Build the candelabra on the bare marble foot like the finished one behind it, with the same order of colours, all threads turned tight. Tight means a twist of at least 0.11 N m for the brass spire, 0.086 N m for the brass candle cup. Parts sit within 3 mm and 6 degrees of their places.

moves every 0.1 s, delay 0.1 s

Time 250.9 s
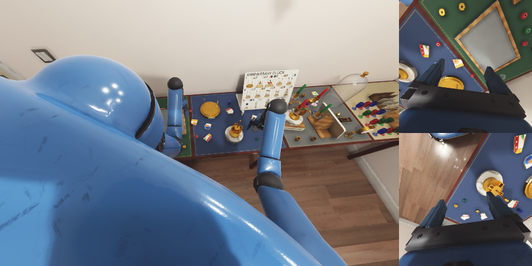C562 R579670340500600500425500566094e559631265 L466680386500600500425500566094e465647310 E541562

hold
R501488501505500496500 L501489501505500496500
R503471503513500489500 L503471503513500489500
R503456504518500484500 L504455504519500484500
R504446503521500481496 L504446504522500481500
R503449490521501486500 L504442504524500479500
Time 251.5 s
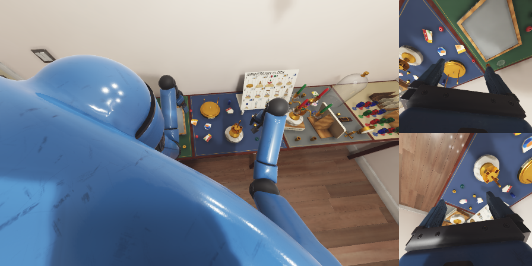C562 R580652342522594525425500566090e554636259 L468662388522594526425499566094e461649305 E541562

R502462470518502496489 L504441505524500479500
R502481454513502504500 L505441505521500481500
R502499444507500509490 L505441503516501485500
R501512440502498510500 L503441503513500489500
R499522440499496509490 L502441503511500490500
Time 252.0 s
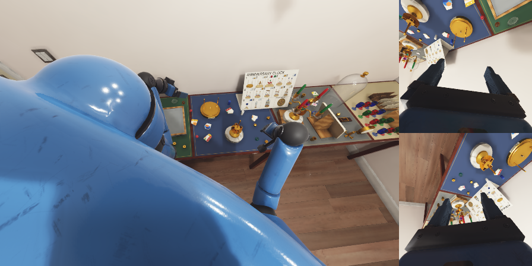C562 R581644317517588544427481565069e553648236 L470629390548568555425500566094e456648306 E541562

R497527442496495506500 L501442502510500491500
R495529443494496504490 L500443502510500492500
R493531443493497503500 L500443502509500492500
R493531443492497502500 L501443502508501493500
R492531443491498502500 L510447504509500498500
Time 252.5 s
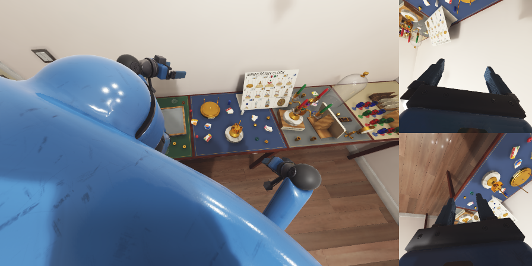C562 R578660285507593536423482561049e544652206 L471597391558549566425500566094e449641321 E541562

R491531443489499502500 L525454508511498504500
R491530443488499501500 L540466510511495509500
R491530442488499502497 L551478511509492512493
R490529442488501502500 L557485508508490512500
R489528442487502502497 L558487503507489511488
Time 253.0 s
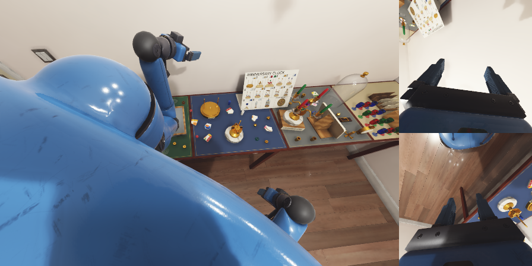C562 R572676252503599516423492564046e526647182 L493580396542544580420476555094e468633335 E541562

R489525447488502503500 L555492494505488510500
R490520457490502502500 L551499485502487510500
R493513471493501501500 L547507477501489512494
R497505488 L544515469500491516500
R499500498499500500500 L538523464501496518495
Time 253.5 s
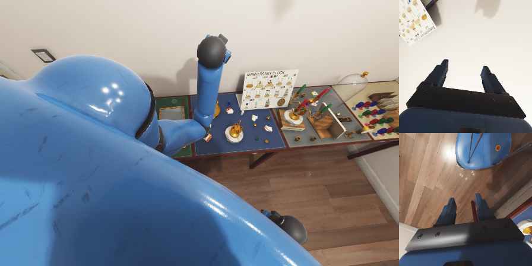C562 R567686233500600501425499566046e514640174 L522581386514546588419454537077e502632322 E541562

L532531461504503520500
L520527470504505516500
L506513486502503507500
L499503498
L499500502
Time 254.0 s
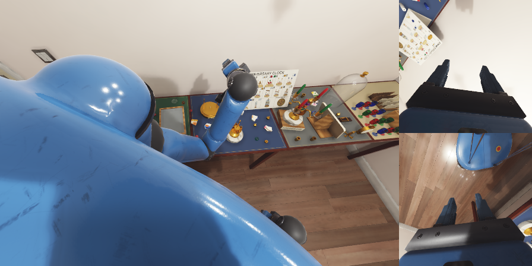C562 R567686233500600500425500566046e514640175 L531592374508544589433436537072e502640305 E541562

hold
hold
hold
R501500499 L501499499
R501500500
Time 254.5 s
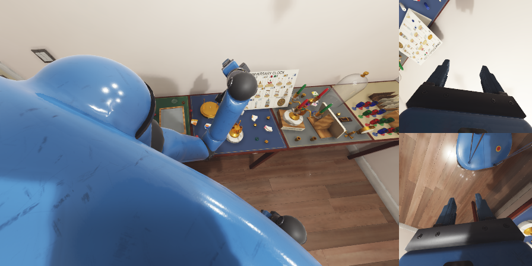C562 R567686233500600500425500566046e514640175 L531592374508544589433436538072e502640305 E541562

hold
R500500500
hold
L502503498500502502493
L508522486499511509500
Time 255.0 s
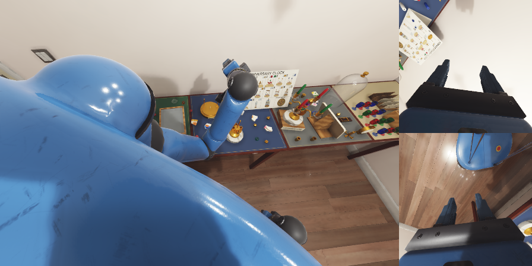C562 R567686233500600500425500566046e514640175 L531592373508544589434435539072e502640304 E541562

L514543474496520515486
L514554470491526516500
L512555471485530514480
L511552472482532512500
L510547470481532509495
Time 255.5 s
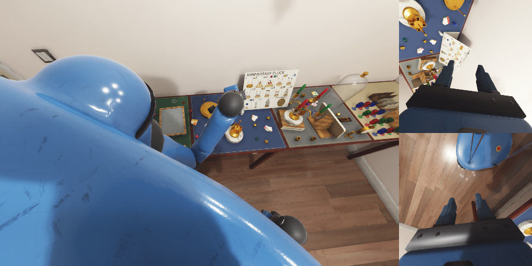C562 R568686233500600500425500566046e514640175 L539620358535566567482435573052e484649294 E541562

L508541463480532504500
L506535456478531499500
L502528447475526494500
L498524440473521491500
L494522437475519492500
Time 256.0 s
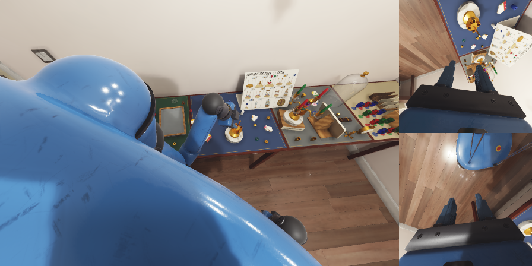C562 R567686233500600500425500566046e514640175 L541639332560580509526471592047e471652287 E541562

L491522437480519496500
L486526441486518501500
L482531446489513506500
L474536456488501513500
L465540466486489518500
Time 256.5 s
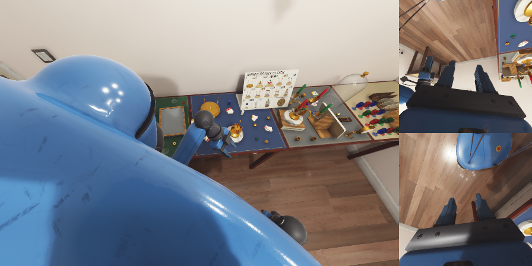C562 R567686233500600500425500566046e514640175 L531655301552580472547500588047e454651269 E541562

L460539478487479521500
L458537487490473523500
L458533494493470522500
L459530499496469521500
L459527502499468520500
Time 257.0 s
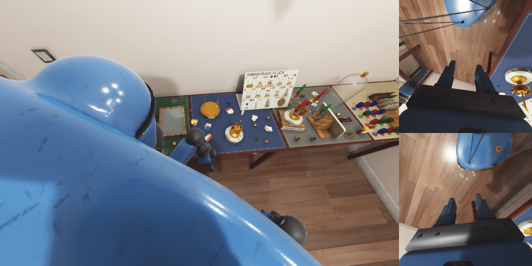C562 R567686233500600500425500566046e514640175 L508675294530593478492526596047e438644252 E541562

L458525504502467519500
L456523505504467518500
L456522505506468517500
L461518505506473515500
L469514505506479512500
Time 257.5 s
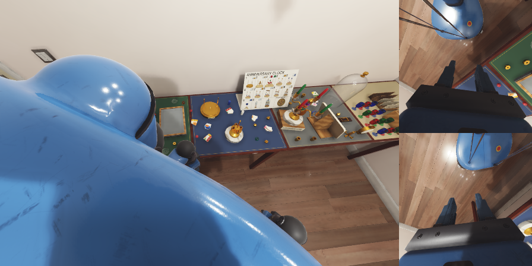C562 R567686233500600500425500566046e514640175 L485687297506600496433507574047e429635240 E541562

L482508503504488507500
hold
hold
hold
hold
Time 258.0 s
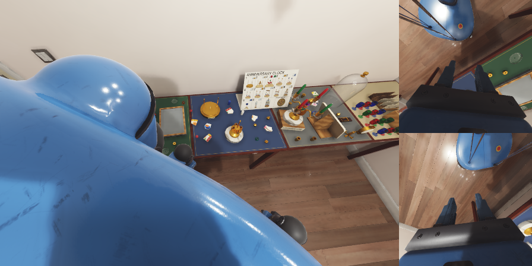C562 R567686233500600500425500566046e514640175 L480689298500600500425500566047e427634238 E541562

hold
hold
R499499500 L499500500
hold
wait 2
B500500503
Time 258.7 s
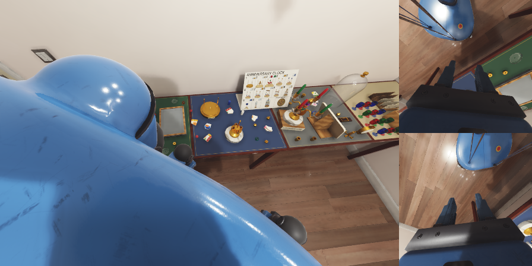C562 R567686233500600500425500566046e514640174 L480689298500600500425500566047e427633238 E541562

B500500510
B501500521
B502501532
L500500501 B502501542
R500500501 B502501550
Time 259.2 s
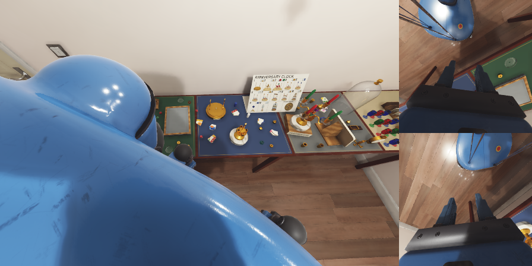C562 R567686233500600500425500566046e514640175 L480689298500600500425500566047e427634238 E541562

B502501558
B503502565
B503502571
B503501574
B503501576
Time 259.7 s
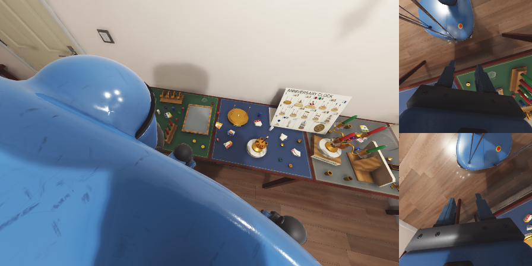C562 R567686233500600500425500566046e514640174 L480689298500600500425500566047e427634237 E541562

B503502576
B503502575
B503501572
B503501568
B502502563
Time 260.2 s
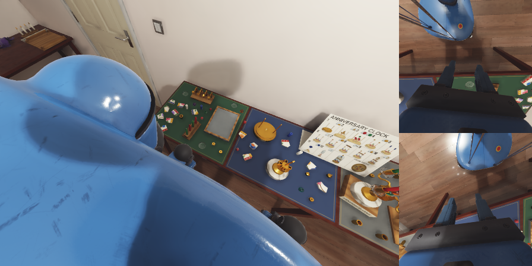C562 R567686233500600500425500566046e514640174 L480689298500600500425500566047e427634237 E541562

B502501555
B502501546
B502501537
B501501527
B501500516
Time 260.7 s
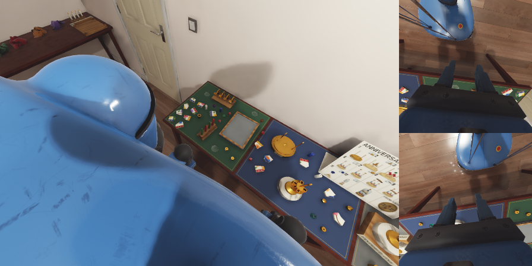C562 R567686233500600500425500566046e514640174 L480689298500600500425500566047e427634237 E541562

B500500506
hold
hold
hold
hold
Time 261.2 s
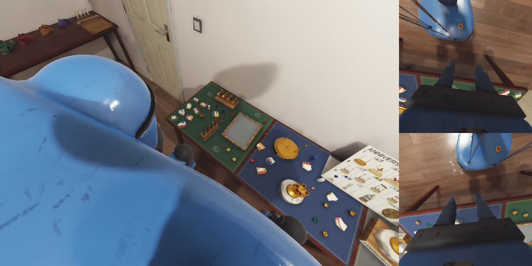C562 R567686233500600500425500566046e514640175 L480689298500600500425500566047e427634238 E541562

hold
E490498
E465494
E432488
E402483
E385480
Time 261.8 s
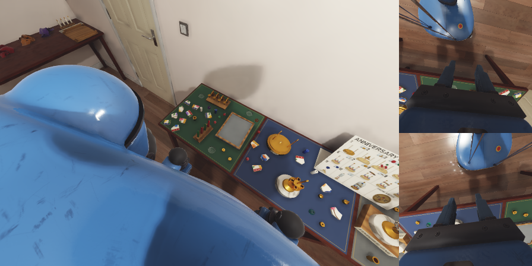C560 R566686245500600500414500551046e525641178 L469690293500600500414500552047e428634225 E531560

E386480
E404483
E437489
hold
hold
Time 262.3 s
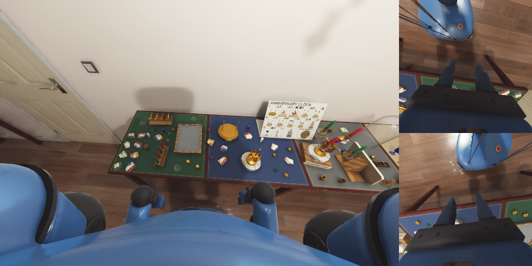C555 R551688277500600500400500502046e548642198 L443691271500600500400500502047e441636191 E501555

hold
hold
hold
hold
R505505518502499496500
R511510537505498491500
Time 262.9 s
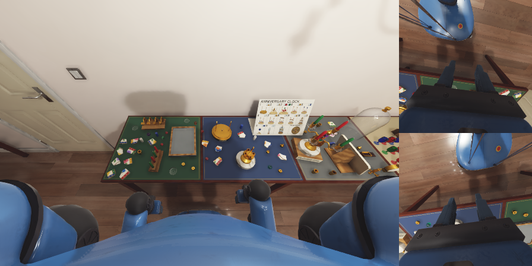C554 R551689282502600502400502499046e550644202 L442692269500600500400500500047e442636190 E499554

R515513550506499489500
R518514557507501488500
R519514559507502489500
R520514558507504492500
R524514555509509500500
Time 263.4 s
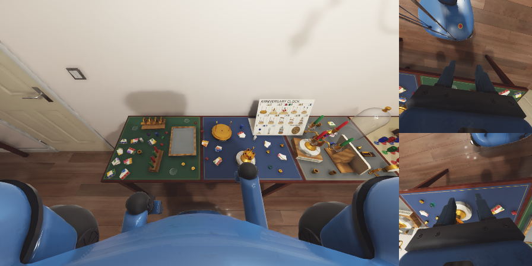C555 R561697312522597513402522503046e550652225 L442692269500600500400500500047e442636189 E499554

R526513551511513508500
R525510541512513513500
R521506530512512514500
R512502516508508509500
R504500504
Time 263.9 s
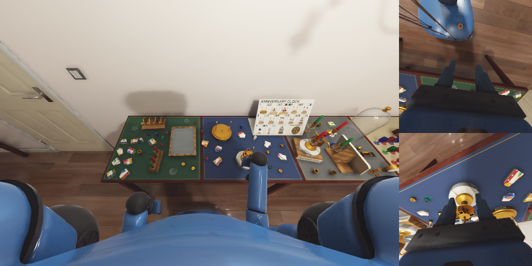C555 R572702332508596527403500526046e548654238 L442692269500600500400500500047e442636189 E499554

hold
hold
hold
hold
B501501497
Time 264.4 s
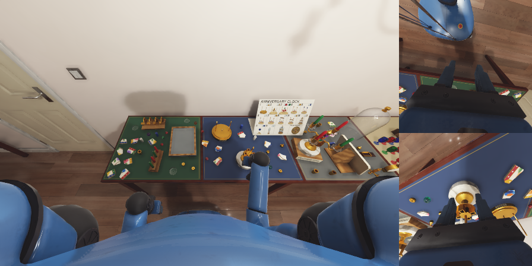C555 R573701332508596528403500526046e548654238 L442692269500600500400500500047e442636189 E499554

B506505488
B512510475
B518515462
B523519451
B528523441
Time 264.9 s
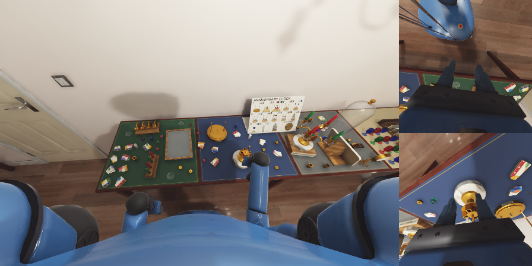C554 R572701332508596528403500526046e548654239 L442691270500600500400500500047e442636190 E499554

B532526434
B534527430
B535527428
B535526427
B533525430
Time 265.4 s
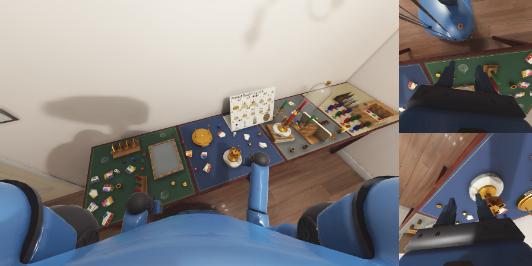C554 R573701332508596528403500526046e549654239 L442692269500600500400500500047e443636189 E499554

B530524435
B527522442
B523518452
B517514463
B511510475
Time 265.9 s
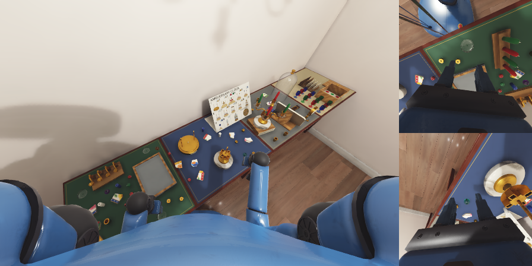C555 R573701331508596528403500526046e549654238 L442692269500600500400500500047e443636189 E499554

B505505488
R501499498501500500500
hold
hold
R500500500
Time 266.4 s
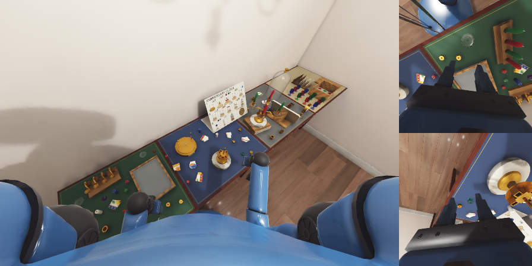C554 R572701332508595529403500526046e548654239 L442691269500600500400500500047e442636190 E499554

hold
hold
hold
hold
hold
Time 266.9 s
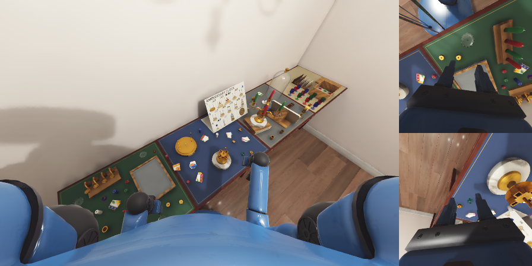C555 R573701332508595529403500526046e548654238 L442692269500600500400500500047e442636189 E499554

R503508513
R506516528
R509522539
R510526545
R511527547500501500500
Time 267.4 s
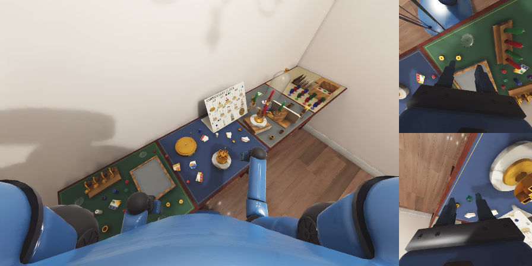C555 R576711347508596528403500526046e552654253 L442692269500600500400500500047e442636189 E499554

R511525546
R509521538
R506515529
R503508515
R501502504
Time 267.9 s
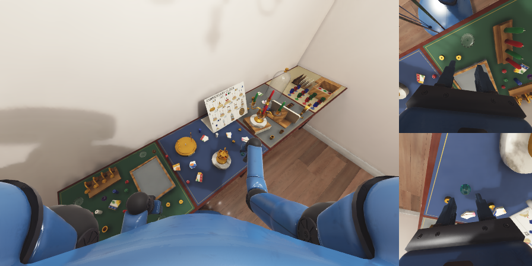C555 R581721366508596528404500527046e557650273 L442692269500600500400500500047e442636189 E499554

hold
hold
R500506501
R500513502
R500517502
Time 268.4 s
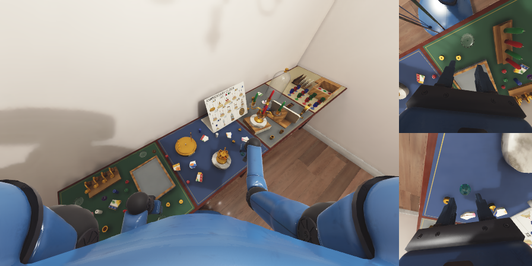C554 R581724366508596528404500527046e557649274 L442692269500600500400500500047e442636189 E499554

R500518501
R500517500
R499515500501501501500
R500510500
R500506500500500500500
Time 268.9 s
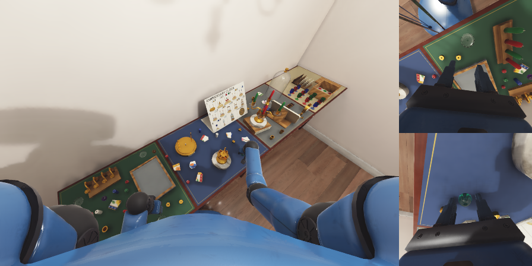C555 R581733367508595529404499528046e558648277 L442692269500600500400500500047e442636189 E499554

hold
hold
R500500499500500500480
hold
hold
hold
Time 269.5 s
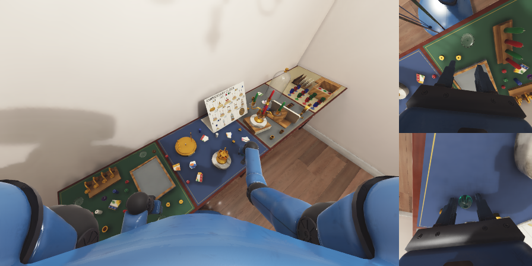C555 R581734367508595529404500528039e558648277 L442692269500600500400500500047e442636189 E499554

R500500500
hold
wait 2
R500485500
R499469500
R496459500
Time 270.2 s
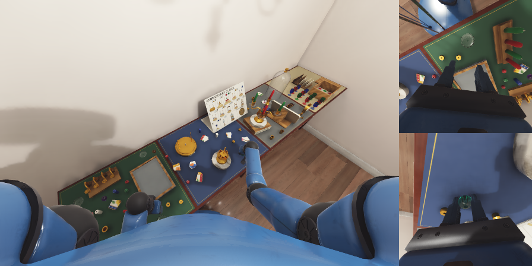C555 R580729366508595529404500528028e557649275 L442692269500600500400500500047e442636189 E499554

R491455499
R482451500502500502500
R472450499503500503500
R465451498503499503500
R462453497503499503500
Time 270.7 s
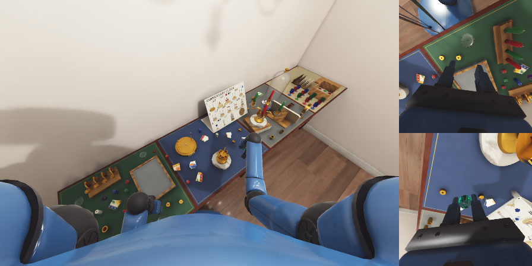C555 R571703366505595532404496527028e553651268 L442692269500600500400500500047e442636189 E499554

R460455495503497503500
R458458492503494502500
R455465486501487500500
R455474480498480497500
R463487478495478495500
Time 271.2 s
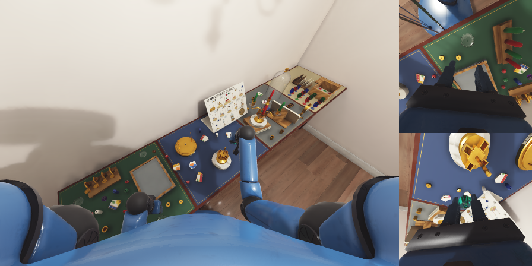C555 R548680361498593536401494512028e549652264 L442692269500600500400500500047e442636189 E499554

R474498481495480495500
R486502489496487497500
hold
hold
hold
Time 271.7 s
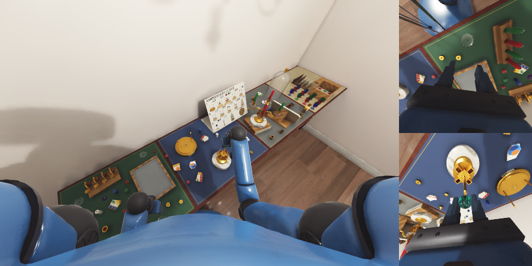C555 R538679354496596529401500488028e548653263 L442692269500600500400500500047e442636189 E499554

R499502500
R498505499
R499506499
R500505499
R500506499
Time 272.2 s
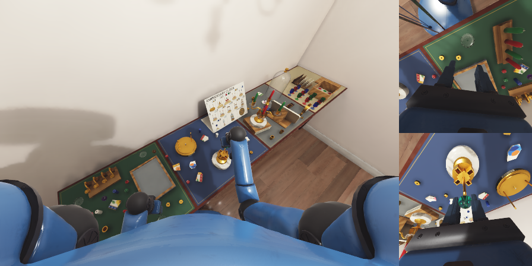C555 R538681354496596529401500488028e548653262 L442692269500600500400500500047e442636189 E499554

R500509500
R500517500
R500525500
R500529499
R500529499
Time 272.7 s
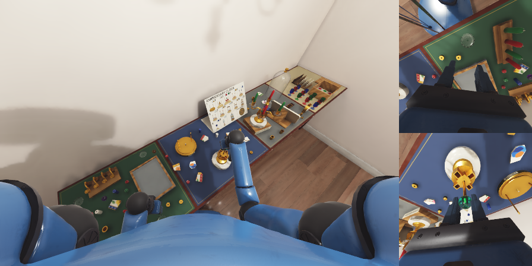C555 R538690354496596529401500488027e548653259 L442692269500600500400500500047e442636189 E499554

R500529499
R500527500
R500518500
R500508500
R500503500
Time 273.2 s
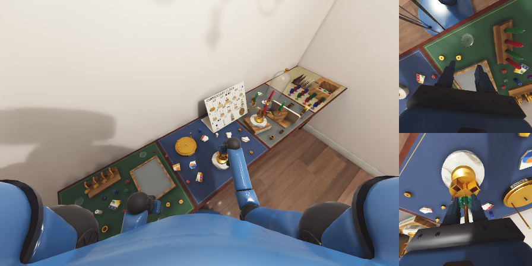C555 R538704354496596529401500488027e548654258 L442692269500600500400500500047e442636189 E499554

hold
hold
hold
R500499500500500500514
hold
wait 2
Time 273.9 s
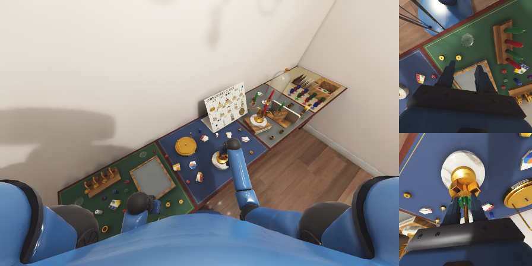C555 R538704354496596529401500488037e548654258 L442692269500600500400500500047e442636189 E499554

hold
hold
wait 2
R500487499 L495496516503500503500
R501473499 L489491534506500507500
R501464500 L485488546507498509500
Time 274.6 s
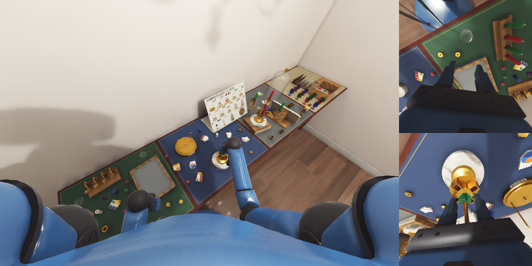C554 R538698354496595529401500488041e548654258 L439690277495600505400495500047e441639195 E499554

R501460500 L482486552508497510500
R503457499500502500500 L481484555509495510500
R510459497499504500500 L481484554509492508500
R529473490496510501500 L479484552509488502500
R547489483493516501500 L477484548510485496500
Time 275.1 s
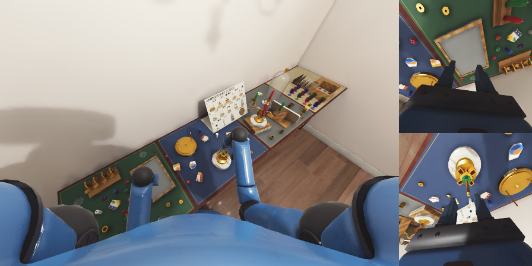C555 R544677352498596528400499496041e549653262 L429681306480596519403483484047e443651220 E499554

R555504480491519501500 L478486539510486491500
R555514479490520501500 L481489528508489490500
R554518478490520501500 L488494515505493494500
R552519479491520501500 L496498505
R545517482493517501500
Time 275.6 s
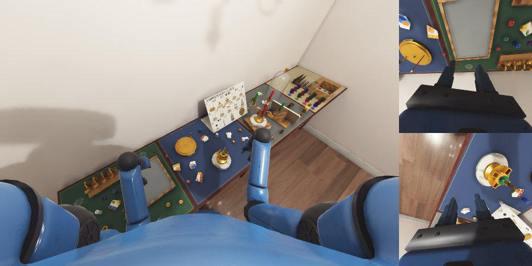C555 R574683340502599511406498533041e554653261 L421677319488596527406498466047e445654233 E499554

R535513485494513501500
R520507492497507501500
R506502498499503500500
hold
R499500500
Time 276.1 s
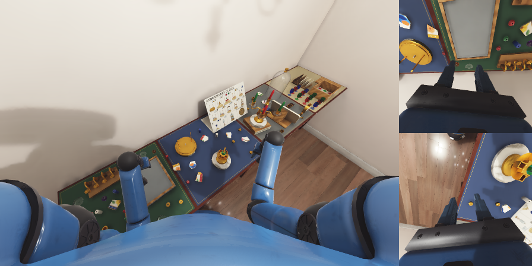C555 R583687336501600505411499545041e556653262 L421677319488596527406498466047e445654233 E499554

hold
hold
R500502499 L501501499
R500508500e500508499 L501507500e500508499
R500515500e500517500 L500515500e500517500
